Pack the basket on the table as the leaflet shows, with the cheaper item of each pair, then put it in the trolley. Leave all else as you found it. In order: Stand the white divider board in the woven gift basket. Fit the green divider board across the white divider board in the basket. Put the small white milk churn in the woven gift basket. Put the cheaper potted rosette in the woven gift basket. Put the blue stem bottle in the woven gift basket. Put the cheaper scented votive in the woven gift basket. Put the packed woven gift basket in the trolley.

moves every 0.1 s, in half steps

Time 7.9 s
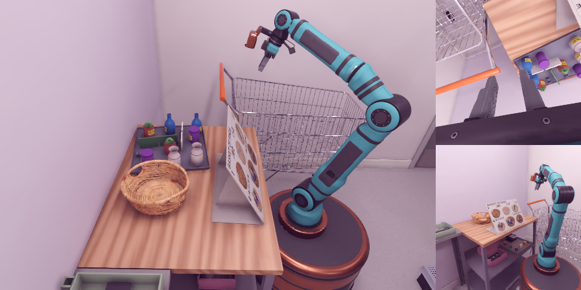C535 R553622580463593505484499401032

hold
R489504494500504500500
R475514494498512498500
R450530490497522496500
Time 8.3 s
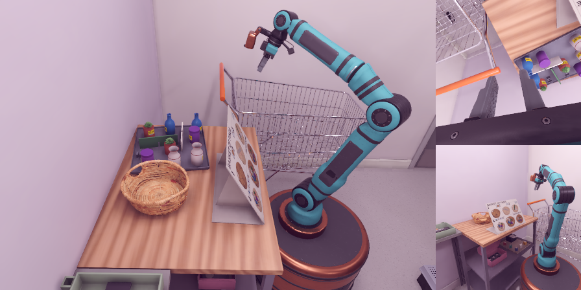C535 R551622579463593506481499402032

R430540485497530496500
R413550479497534497500
R407554479495538497500
R402556479494540496500
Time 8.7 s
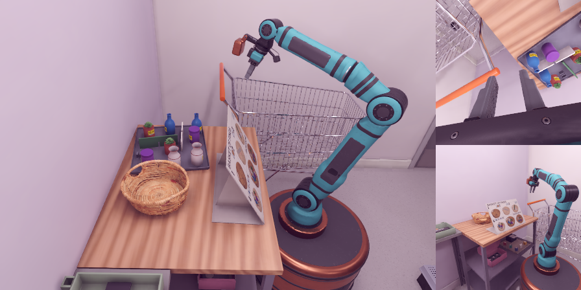C535 R536631576467594511461497408032

R402558478494542496500
R401558475496542496500
R403556476495542496500
R401556475495540496500
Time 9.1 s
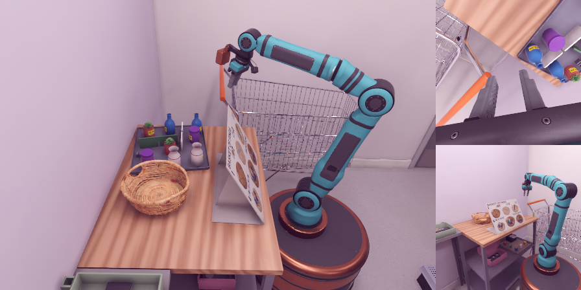C535 R518642573474595516438496421032

R402556475495540496500
R402556474495540497500
R402556476496542496500
R402558475495542496500
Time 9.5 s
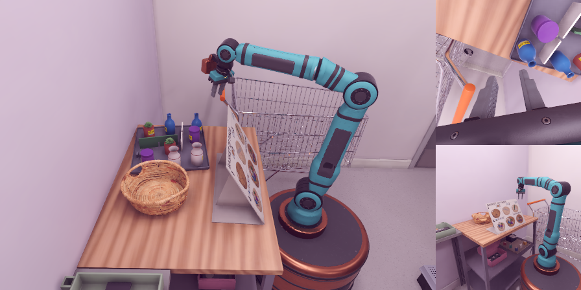C535 R500652568482597518420496440032

R403558476495540496500
R404556475495540497500
R404556475495540497500
R401558474495542496500
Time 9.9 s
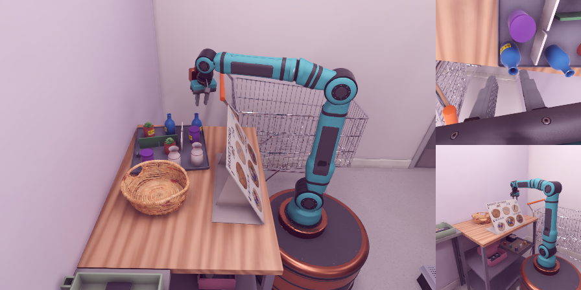C535 R482663564489598519407497462032

R402556475495540496500
R409554476495538496500
R419550479495534497500
R444542487496526497500
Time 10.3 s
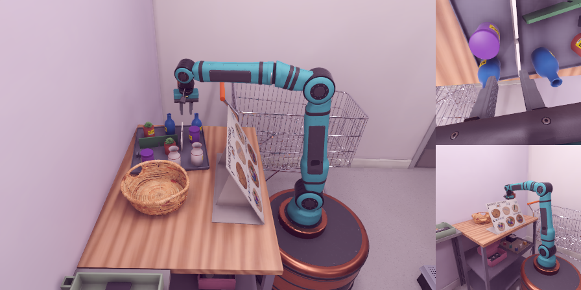C535 R465674560497598518401499486032

R468534495
R490518499498506500500
R500506500
hold
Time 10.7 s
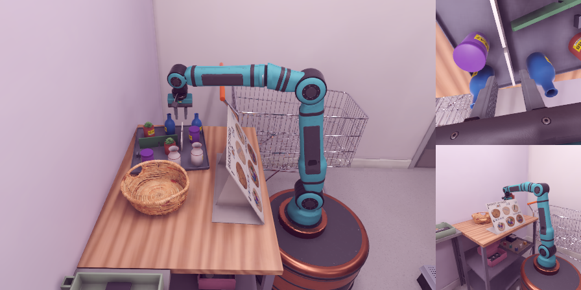C535 R460678559499599517400500493032

hold
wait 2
R502496502
R504496504
hold
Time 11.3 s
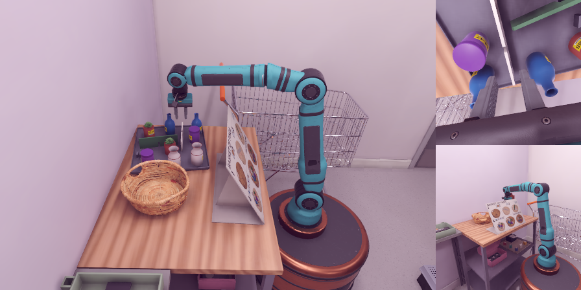C535 R460678559499599517400500493032

hold
hold
R502512502
R502530506
R501558510
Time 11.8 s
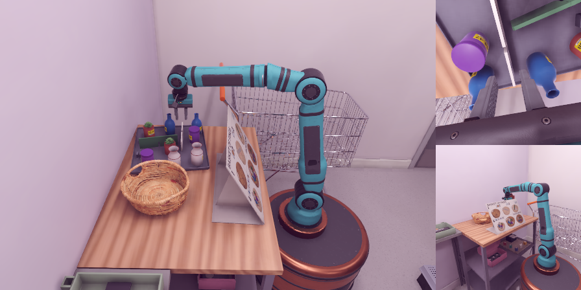C535 R460681560499599517400500493032

R501576514500500500497
R501578514
R501568514502500502491
R501550510
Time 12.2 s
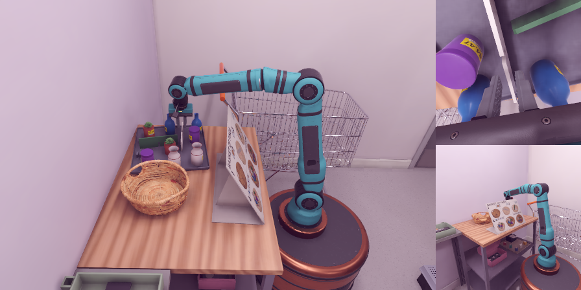C535 R460693562499599517400500493021

R502536506
R502520504500500500500
hold
R502500500
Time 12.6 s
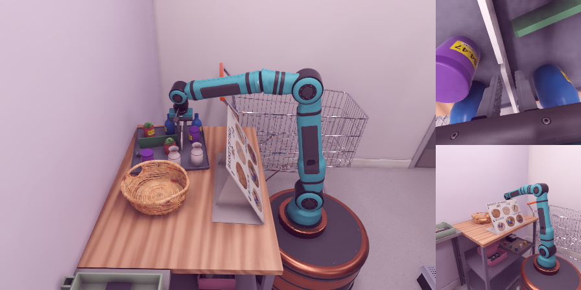C535 R460699563499598518400500493020

R502498500500500500480
hold
hold
hold
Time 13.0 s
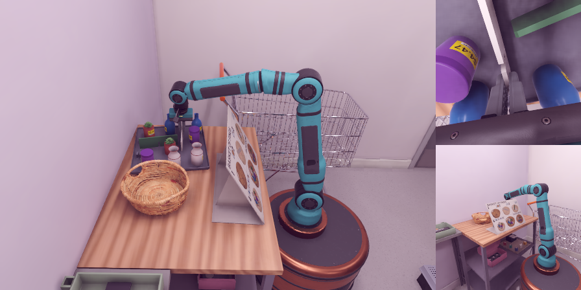C535 R460700563499598518400500493005

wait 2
R502480500
R502462500
R502430500
R502406498
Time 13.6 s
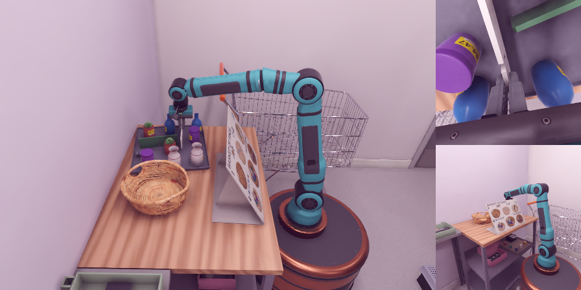C535 R460694563499598518400500493005

R502388494500498500500
R501384486500494500500
R495394461500486500500
R490410433500478500500
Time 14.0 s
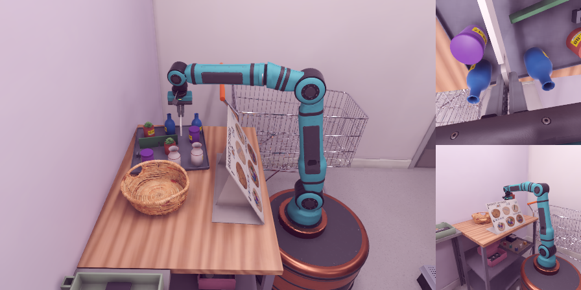C535 R459674560498598518401500489005

R483440403500468500500
R479468386500462500500
R479490375498458500500
R477500371498456501500
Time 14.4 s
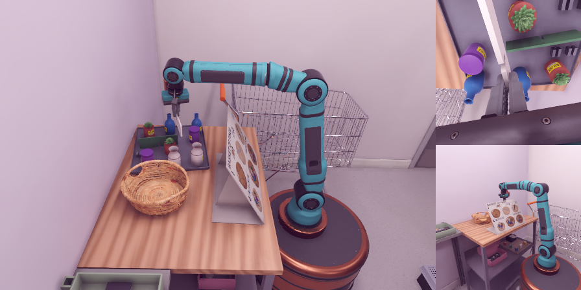C535 R456667544495598518404500471005

R479504372497456501500
R479506371497456501500
R478506372498456499500
R478504370499456502500
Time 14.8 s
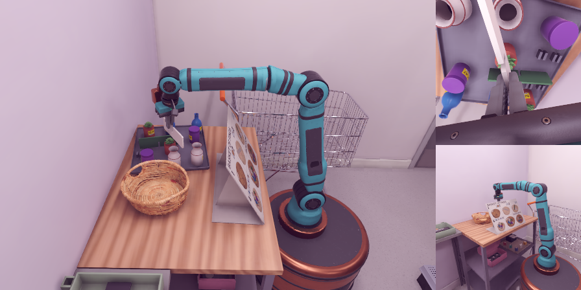C535 R451668518490598515418500443005

R476504371499456502500
R478504371499456502500
R479504371497456500500
R478506370497456500500
